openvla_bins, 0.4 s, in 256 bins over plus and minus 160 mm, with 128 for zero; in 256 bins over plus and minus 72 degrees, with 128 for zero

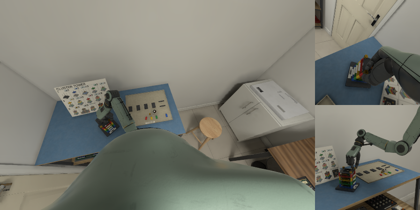R -393 120 848, 0 52 86, -88 40 -24, 5, tips 20 38 149, 21 73 150, 8 52 89, -14 48 79. Base. Camera 941, 0 -53 -85

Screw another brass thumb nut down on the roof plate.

127 128 128 128 150 164 0 129 136 125 130 120 124 129 128 125 128 128 125 128 128 128
